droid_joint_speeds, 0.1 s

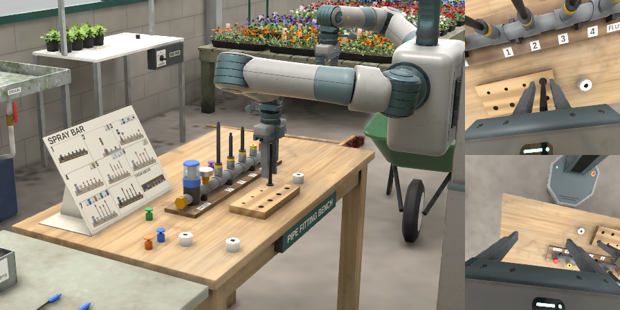R joints 107 59 -87 131 -73 97 -107, 440 -282 268, 0 0 -100, 0 100 0, 128. L joints 99 23 -114 116 88 -68 -96, 503 67 68, 0 0 -100, -13 -99 0, 38. Torso joints 690. Base. Camera -354 2110 842, 41 -86 -31, -90 -44 0

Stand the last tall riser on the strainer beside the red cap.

[0.00, 0.00, 0.00, 0.00, 0.00, 0.00, 0.00, 0.00, 0.00, 0.00, 0.00, 0.02, -0.02, 0.00, 0.03, 1.00, 0.000, 0.000, 0.000, 0.00]
